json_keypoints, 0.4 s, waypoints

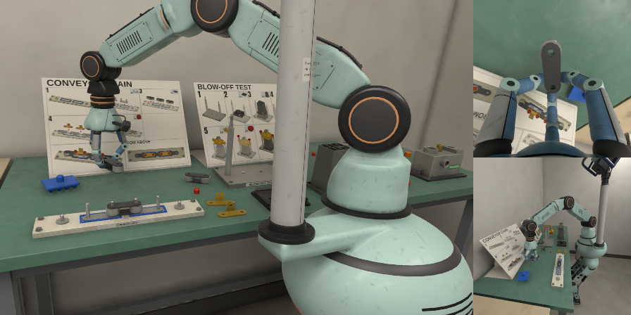R 454 446 72, 1 0 -100, -3 100 0, 22, tips 0 -19 146, 18 9 146, -15 9 145. Base. Camera -490 492 394, 86 -40 -31, -40 -91 7
{"arm": {"points": [453.2, 445.2, 192.0, 454.7, 424.7, 72.0, 453.4, 466.5, 72.1], "thumb": [0.0, -18.6, 145.7], "index": [18.2, 9.1, 146.0], "middle": [-15.5, 8.8, 145.3]}, "base": [0.0, 0.0, 0.000]}

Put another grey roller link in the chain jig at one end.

{"arm": {"points": [354.4, 503.2, 225.2, 360.9, 489.5, 105.4, 346.5, 511.3, 105.0], "thumb": [0.0, 2.5, 134.6], "index": [-10.9, -4.8, 127.0], "middle": [9.6, -5.2, 128.3]}, "base": [-0.2, 0.0, 0.000]}
